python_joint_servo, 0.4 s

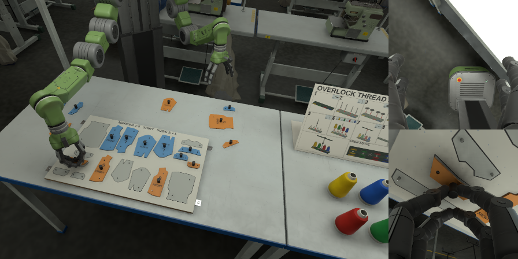R joints 42 42 28 27 159 102 17, 594 -593 45, 28 -1 -96, 0 100 -1, 6, tips 18 -11 146, 18 12 146, -18 5 146, -18 -6 146. L joints 0 -24 66 84 113 157 -157, 467 194 85, 18 0 -98, 0 -100 0, 126, tips 18 74 147, 18 -74 147, -18 -74 147, -18 74 147. Torso joints 699. Base. Camera 1242 -521 826, -53 40 -75, 54 84 6
right.servo_j([0.725, 0.735, 0.486, 0.471, 2.771, 1.772, 0.300])
right.gripper.move(0.006)
right.move_thumb(0.018, -0.011, 0.146)
right.move_index(0.018, 0.012, 0.146)
right.move_middle(-0.018, 0.005, 0.146)
right.move_ring(-0.018, -0.006, 0.146)
left.servo_j([-0.002, -0.413, 1.155, 1.461, 1.968, 2.733, -2.748])
left.gripper.move(0.126)
left.move_thumb(0.018, 0.074, 0.147)
left.move_index(0.018, -0.074, 0.147)
left.move_middle(-0.018, -0.074, 0.147)
left.move_ring(-0.018, 0.074, 0.147)
torso.move(0.699)
base.move(0.000, 0.000, 0.000)

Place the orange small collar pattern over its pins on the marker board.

right.servo_j([0.724, 0.744, 0.459, 0.468, 2.785, 1.742, 0.310])
right.gripper.move(0.000)
right.move_thumb(0.018, -0.004, 0.143)
right.move_index(0.018, 0.002, 0.142)
right.move_middle(-0.018, -0.005, 0.141)
right.move_ring(-0.018, 0.003, 0.142)
